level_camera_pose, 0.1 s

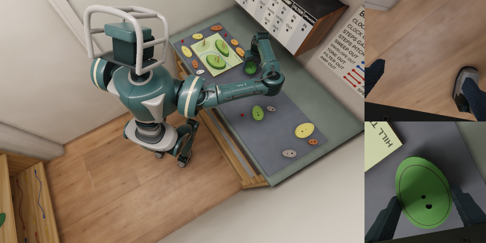R 337 911 722, 0 100 0, 99 0 14, 69. L -509 1433 694, 0 100 1, 93 1 -36, 110. Base. Camera 1773, -8 92 38, 100 8 0
R584728431500600500599500514069 L373858423500600501593501464110 B500500500

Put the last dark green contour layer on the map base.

R575719437500600500587500550058
